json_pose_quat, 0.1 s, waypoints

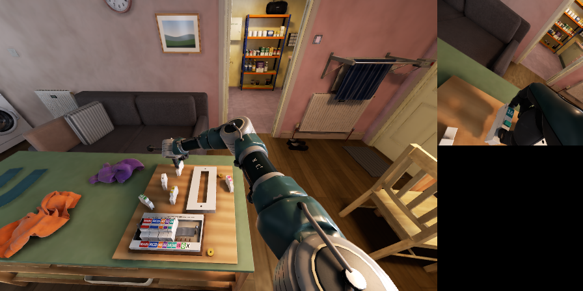R 711 -250 900, 5 5 -100, 72 -69 0, 22, tips 15 20 124, 15 72 125, 6 43 69, -9 40 61, -21 39 55. Base. Camera 123 -58 1490, 61 -49 -63, -63 -78 0
{"arm": {"position": [0.711, -0.250, 0.900], "rotation": [0.015, -0.919, -0.392, -0.033], "gripper": 0.022, "thumb": [0.015, 0.020, 0.124], "index": [0.015, 0.072, 0.125], "middle": [0.006, 0.043, 0.069], "ring": [-0.009, 0.040, 0.061], "little": [-0.021, 0.039, 0.055]}, "base": [0.000, 0.000, 0.000]}

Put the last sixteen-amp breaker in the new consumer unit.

{"arm": {"position": [0.700, -0.244, 0.967], "rotation": [0.015, -0.918, -0.394, -0.032], "gripper": 0.008, "thumb": [0.017, 0.043, 0.118], "index": [0.018, 0.050, 0.119], "middle": [0.006, 0.043, 0.065], "ring": [-0.009, 0.041, 0.057], "little": [-0.021, 0.040, 0.052]}, "base": [0.000, -0.001, 0.000]}
